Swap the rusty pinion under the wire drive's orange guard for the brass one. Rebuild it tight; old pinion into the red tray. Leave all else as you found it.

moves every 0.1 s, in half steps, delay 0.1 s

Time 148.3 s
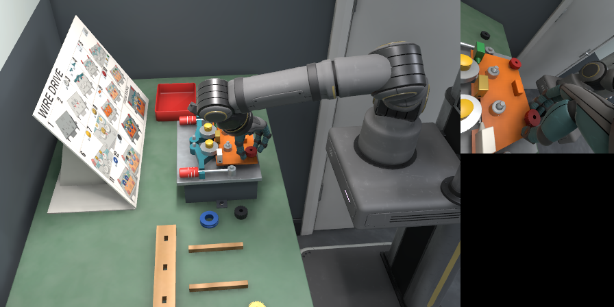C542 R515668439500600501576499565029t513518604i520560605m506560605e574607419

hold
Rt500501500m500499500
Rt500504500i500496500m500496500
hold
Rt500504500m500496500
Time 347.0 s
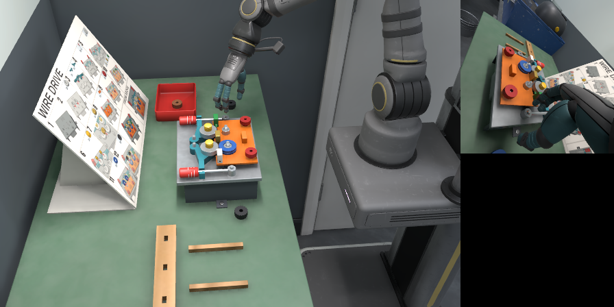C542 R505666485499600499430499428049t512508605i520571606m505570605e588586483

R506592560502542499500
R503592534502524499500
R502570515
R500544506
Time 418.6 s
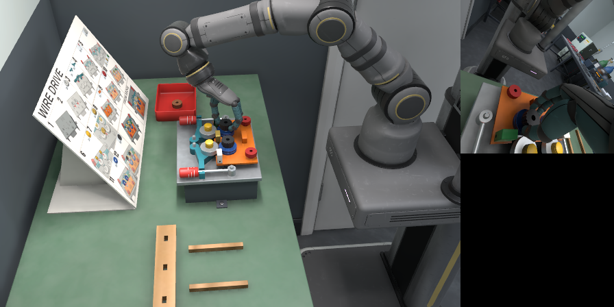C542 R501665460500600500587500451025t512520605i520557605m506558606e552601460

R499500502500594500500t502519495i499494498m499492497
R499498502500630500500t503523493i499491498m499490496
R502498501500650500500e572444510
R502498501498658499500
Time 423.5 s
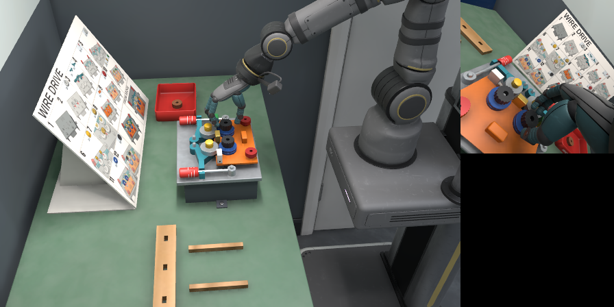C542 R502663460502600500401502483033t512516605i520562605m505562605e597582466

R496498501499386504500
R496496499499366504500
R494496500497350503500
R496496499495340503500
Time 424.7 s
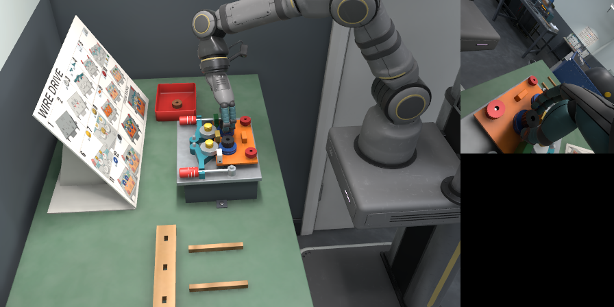C542 R501665460500600500522500402033t512516605i520562605m505562605e563593462

hold
Rt500501500i500501500
Rt500506500i500496500m500495500
hold
Rm500495500
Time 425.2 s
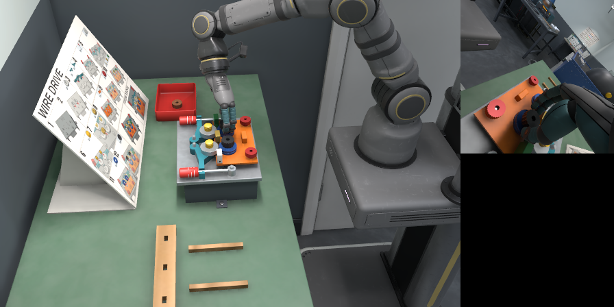C542 R501665460500600500522500402027t512520605i520560605m505559605e563593462

Rt501500500i500496501m500495500
Rm500497500
R500500500500508500500i500496500m500500499
R499500502500548500500t500505499i500498499m500498499
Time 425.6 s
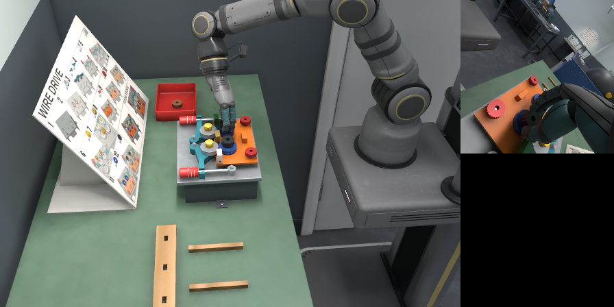C542 R501665460500600500521500402025t513519605i520557606m505556606e563592462

R499500502500596500500t501513497i499495498m500494498
R499498502500634500500t501517496i499493498m500492498
R499498502500652500500t502516496
R502498501498660499500t503517495i499492498m499492497
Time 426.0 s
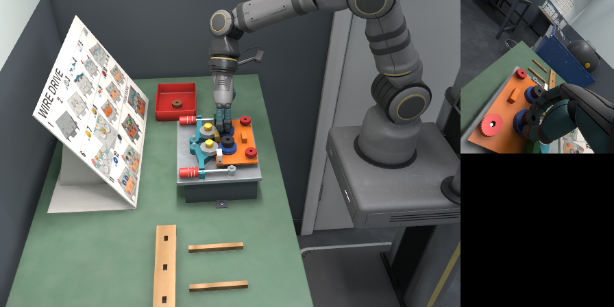C542 R501665460500600501465501406022t511521604i520556605m506555605e575586463

R501498502498660499500t504519494i499492498m499491497
R501500502498640499500t505521493i498491497m499490496
R502498501499616502500i498490497
R500498500499596504500m499489496
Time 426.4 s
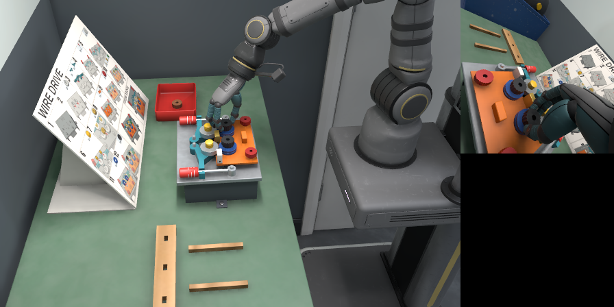C542 R502665460502600500409502459021t512523604i520557605m506557605e593582466

R499498498501586504500t503519494
R499498498501580502500
R499498498501580502500
R498498499501578502500
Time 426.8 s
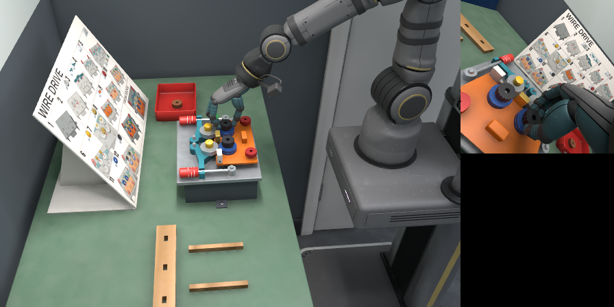C542 R502665460501600500400501502021t512523604i520557605m505556605e597582465

R498498499502582501500
R498498499502600501500
R498498501502624501500
R498496501504644501500
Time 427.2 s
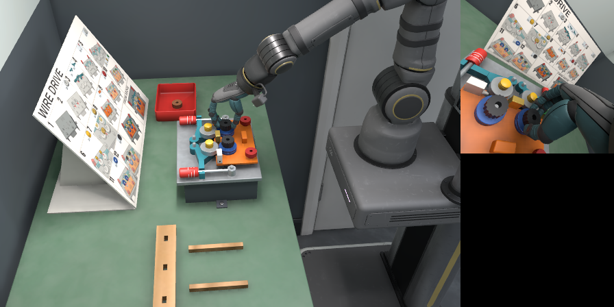C542 R502665460501600499413502550021t511523604i520557605m505556605e594582462

R498498501504656501500
R498498501504662501500
R498496501504664501500
R498498501504666499500
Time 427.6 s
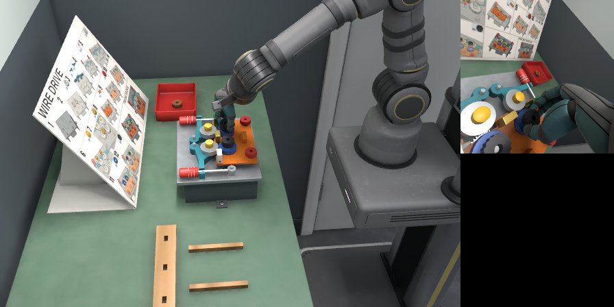C542 R501665460499600499479501598021t511522604i520557605m505556605e577586460

R499498502503666497500
R500498500503664497500
R500498500501660496500
R500496500501624496500
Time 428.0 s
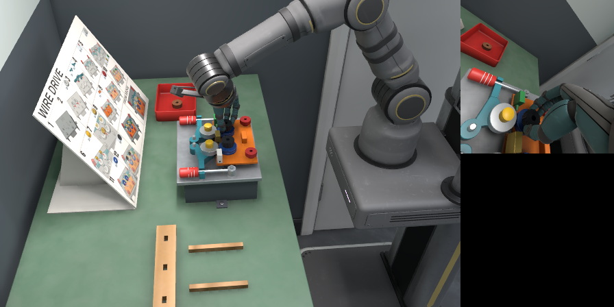C542 R501665460499600500561501579021t511522604i520556605m505556605e560595457

R499496502501578496500t506520494
R499496502
hold
Rt510520494
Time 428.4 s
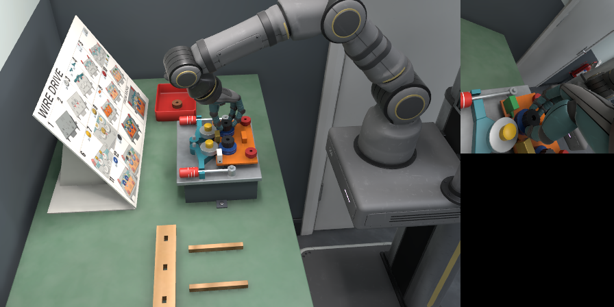C542 R501665460500600500584500555021t509523604i520556605m505556605e555599458

hold
R500498500500504500500
R500498500500532500500
R500498500500568500500
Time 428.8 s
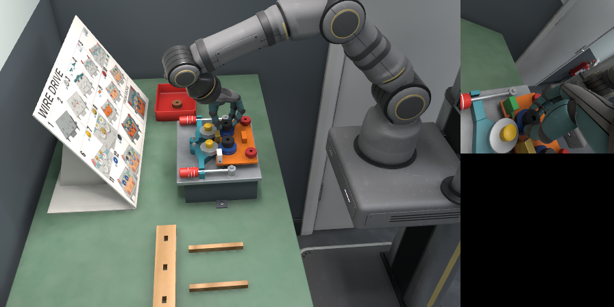C542 R501665460500600500586500552020t511523604i520556605m505556605e554599458

R500498500500572500500e481518501
hold
Ri498490497m500488495
hold
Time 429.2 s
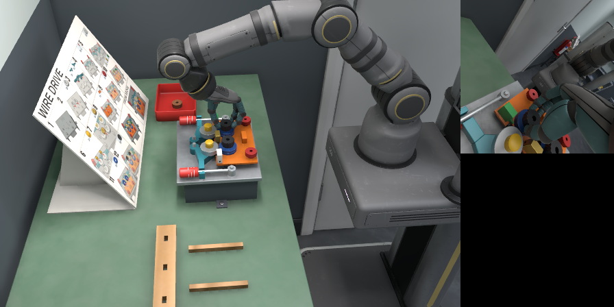C542 R501665460500600501597500524020t510523604i521555605m505556606e552601458

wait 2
Rt508517495i497491498m500489496
R500498500500496500500t504507498i499496499m500495498
R500500500500466500500t500499500i500501500m499500500
R500500500500430500500t500499500m499501500
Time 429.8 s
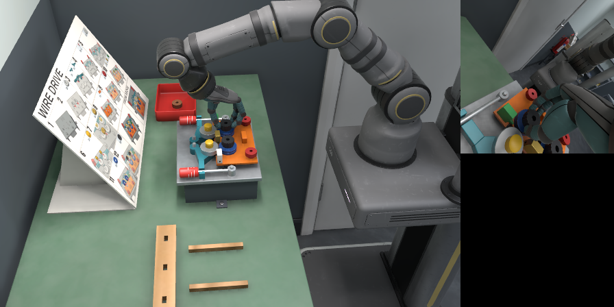C542 R501665460500600501597499524021t510522604i521556605m506557606e552601458

R500500500498400499500t500499500i500502500m500502500
R500500500500384500500t500498500i500502500m500502500
R500500500500378500500t500496500i500504500m500505500
R500498500500382500500t501495500i499505500
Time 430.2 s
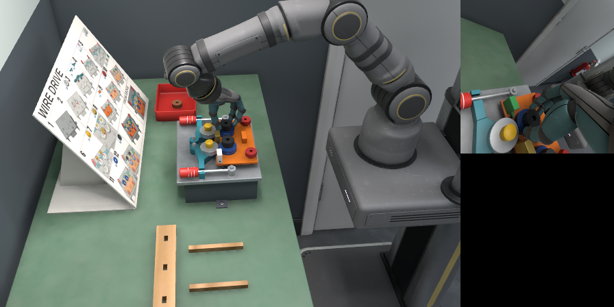C542 R501665460500600500574500568026t510520604i521558605m505559606e559596455

R500498500500410500500t502495500i499503500
Rt501495500i499502500
Rm501500499
Rt499495500
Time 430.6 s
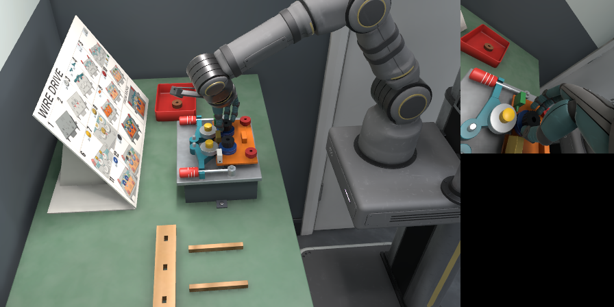C542 R501665460500600500537500593031t514518604i520562605m505563606e565592455

Rt498494501
hold
Rt498499501i500497500m500498500
R500500500t500505500i500495500m500495500
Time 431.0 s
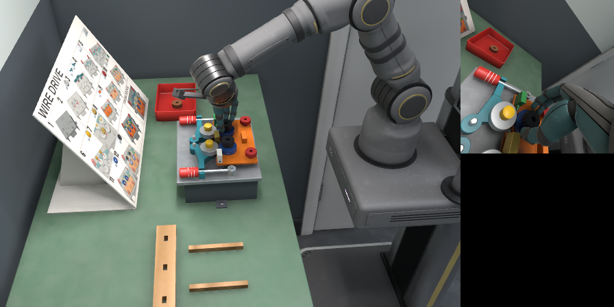C542 R501665460500600500534500594036t513514605i520562605m506563605e565592455

Ri500495500
Rt500506500i500495500m500495500
Rt500505500i500495500m500495500
Rt500505500i500499500m499500500
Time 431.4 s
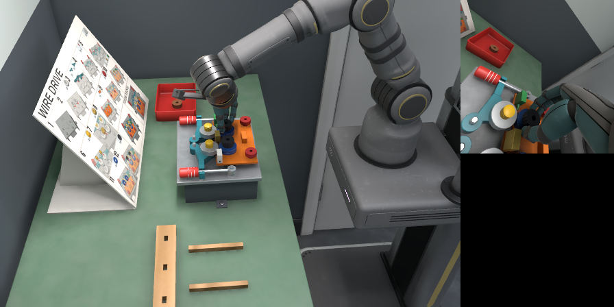C542 R501665460500600500535500594025t513520605i520557606m506558605e565591455

Rt501507498i499496499m499497499
Rt502519494i498491497m499492497
R499500502500504500500t503529488i498484495m500486494
R499500502500520500500t503530487i498483494m500485493
R499500502500540500500t502527489i498484495m500486494
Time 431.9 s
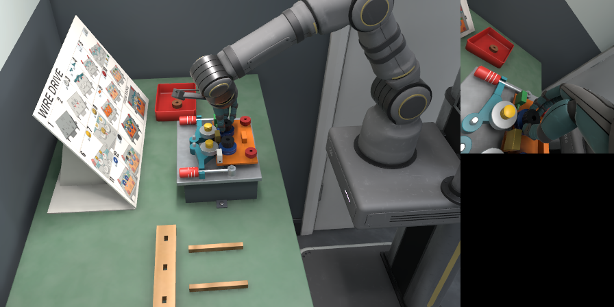C542 R501665460500600500537500593021t513523604i521556605m506557605e565592455

R499500502500556500500t501521493i498487496m499489496
R500500500500566500500
R502500501500570500500t504523492m499488496
R502500501501570498500t507526490i497487496m499486495
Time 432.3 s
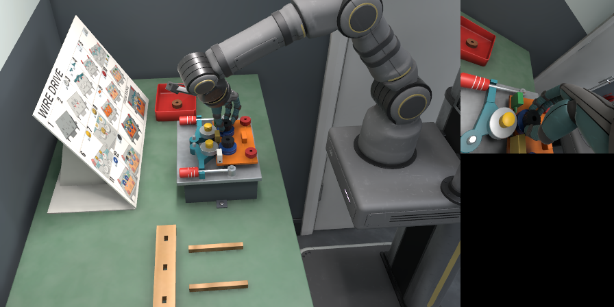C542 R501665460500600500564500577020t508523604i521554605m505557605e560595455

R502498501501570498500t509529488i497486495m499485494
R502498499501568498500t511530487i496485495m499484493
R502498499500550500500
Rt515530488m499484493
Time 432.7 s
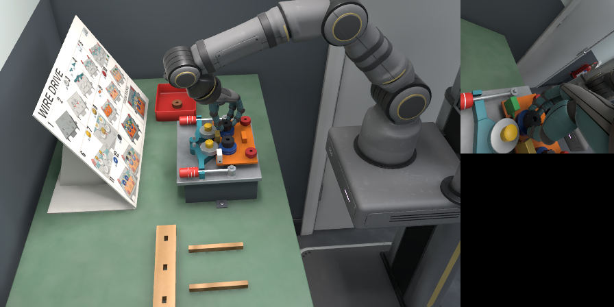C542 R501665460500600501586499550018t505524603i521554605m506557605e555599455

hold
R503498497498506499500t516530487i497485494
hold
Rt517530487
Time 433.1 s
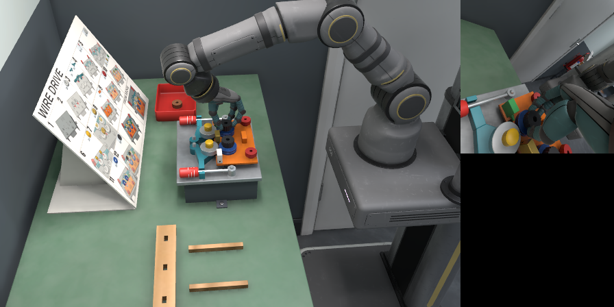C542 R501665460500600501589499546018t505524603i522553605m505557605e554600456

R500498500500500500500
Rt518530486i495485494
hold
hold
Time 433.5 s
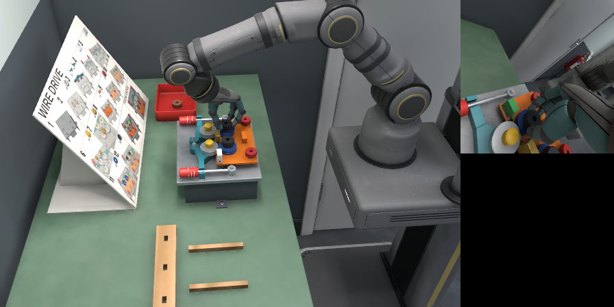C542 R501665460500600501589499546019t507523604i521554605m504557605e554600456

R500500500500500500500t518531486
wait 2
Rt519532485
Rt516530487
Rt510515496i498492498m500492497
R502498499498504501500t499500500i500499500m500500501
R503498497498506501500t500499500i500501500m500501500
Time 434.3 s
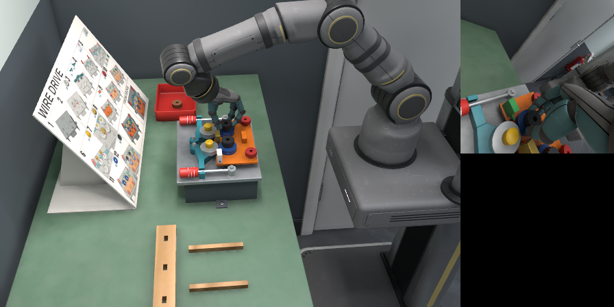C542 R501665460500600501588499547021t507522604i521554605m504557605e554600456

Rt500498500i500502500m500501500
Ri499502499m500502499
R500500500t501497500i499502500m500503500
R499496502t503490500i499509500m500509500
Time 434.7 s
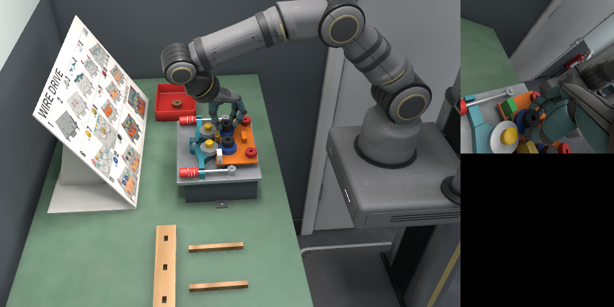C542 R501665460500600500589500545025t507520604i521558605m504560605e554600456

R499492502t505484500i499516500m501513500
R499478502500498500500t504483500i499518499m501517500
R502462501500494500500t502489500i499512500m501511500
R509456498500476500500t501495500i500505500m500505500
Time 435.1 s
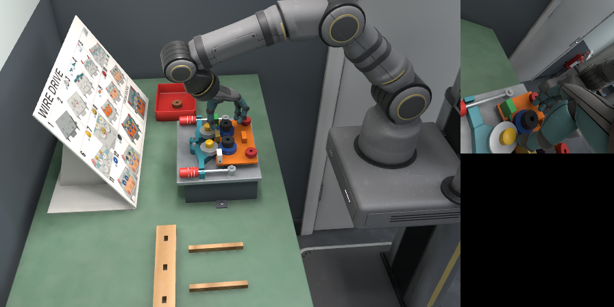C542 R501662460500600500589500546059t512504604i520575605m505576606e555599456

R516460496500450500500
R526466495500416500500m500499500
R535470493500386500500
R541472493500366500500
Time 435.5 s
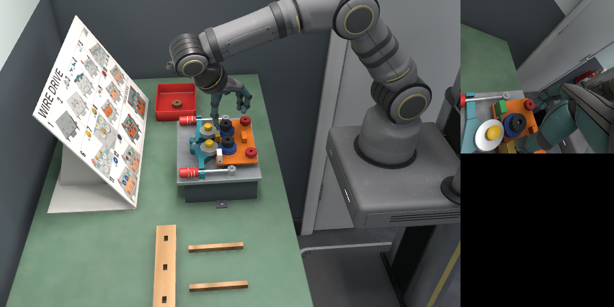C542 R505657459500600499567501574061t512503604i520576605m505576606e564593455

R544472490502354499500
R546472490502350499500
R546474490502348501500
R546474490502348501500
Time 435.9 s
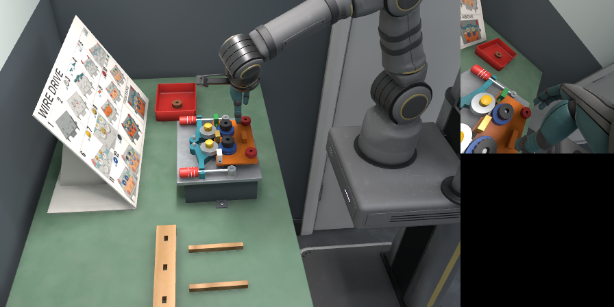C542 R511653457500600499495501600061t512503604i520576605m505576606e586583459

R546474490502348501500
R548474491502350501500
R548474493502350501500
R546476492502354501500
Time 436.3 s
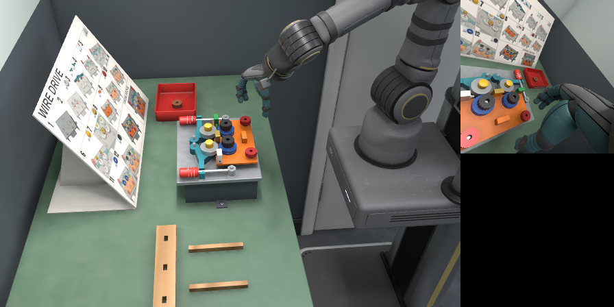C542 R519649456500600500424500565061t512503604i520576605m505576606e612583468

R541476493502360501500
R533486493499382502500
R522500494499412502500
R513512497500444500500
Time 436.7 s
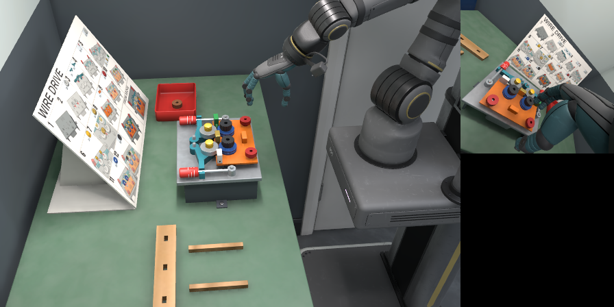C542 R525646454499600500400499505060t512503604i520576605m505576606e625590482

R504512499
R502510501
hold
hold
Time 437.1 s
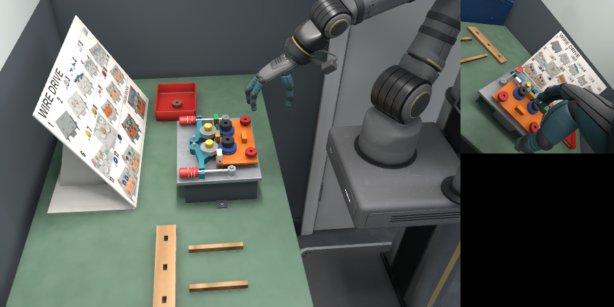C542 R526648454500600500400500492060t512503604i520576605m505576606e625592485

hold
hold
hold
hold
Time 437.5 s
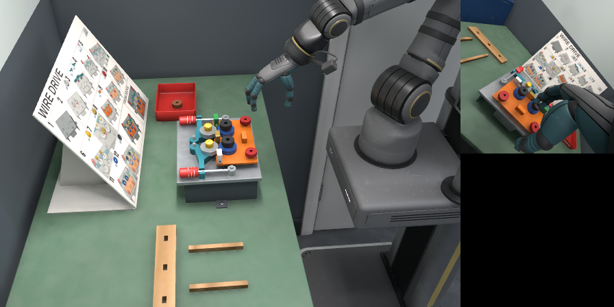C542 R526648454500600500400500492060t512503604i520576605m505576606e625592485

hold
hold
hold
hold
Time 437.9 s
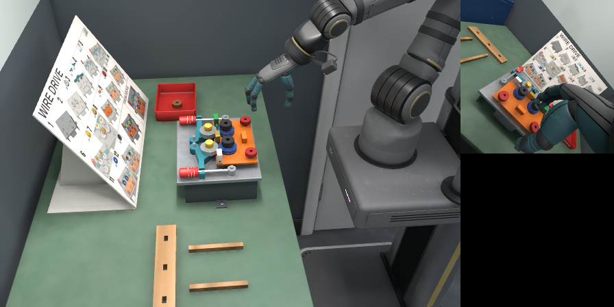C542 R526648454500600500400500492060t512503604i520576605m505576606e625592485

done
